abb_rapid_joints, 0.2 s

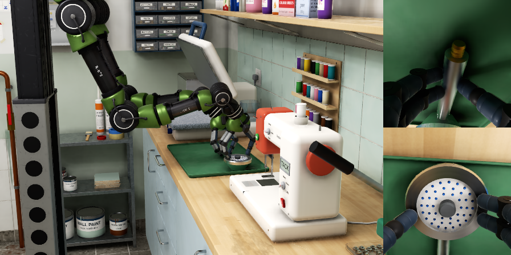R joints 1 18 91 13 -70 161, 635 -205 61, -1 0 -100, -95 -32 0, 64, tips 0 -41 140, 12 40 142, -12 40 141. L joints -24 15 85 -7 -55 -134, 606 -56 29, 8 -42 -90, 98 19 -1, 13, tips 0 20 145, 12 -12 146, -12 -9 146. Torso joints 719. Base. Camera 347 -2096 621, 6 97 -23, 100 -7 -1
T_ROB_R: MoveAbsJ [0.7,17.6,90.6,13.0,-70.4,160.7], vmax, fine, tool0;
T_ROB_R: g_MoveTo 64.4;
T_ROB_R: Set_thumb [0.0,-41.4,140.5];
T_ROB_R: Set_index [11.5,40.1,142.0];
T_ROB_R: Set_middle [-11.5,40.1,141.2];
T_ROB_L: MoveAbsJ [-24.1,15.2,84.9,-7.0,-54.5,-133.7], vmax, fine, tool0;
T_ROB_L: g_MoveTo 13.1;
T_ROB_L: Set_thumb [0.0,19.8,144.9];
T_ROB_L: Set_index [11.5,-11.9,146.4];
T_ROB_L: Set_middle [-11.5,-8.9,146.2];
Set_torso [719.1];
Set_base [0.0,0.0,0.0];

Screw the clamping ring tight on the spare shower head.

T_ROB_R: MoveAbsJ [4.4,21.5,85.3,32.5,-83.1,126.6], vmax, fine, tool0;
T_ROB_R: Set_thumb [0.0,-41.1,140.8];
T_ROB_R: Set_index [11.5,39.6,141.4];
T_ROB_R: Set_middle [-11.5,40.4,141.6];
T_ROB_L: MoveAbsJ [-24.2,15.3,84.7,-7.2,-54.4,-133.6], vmax, fine, tool0;
T_ROB_L: g_MoveTo 0.0;
T_ROB_L: Set_thumb [0.0,3.1,138.6];
T_ROB_L: Set_index [11.5,5.9,137.7];
T_ROB_L: Set_middle [-11.5,0.1,142.9];
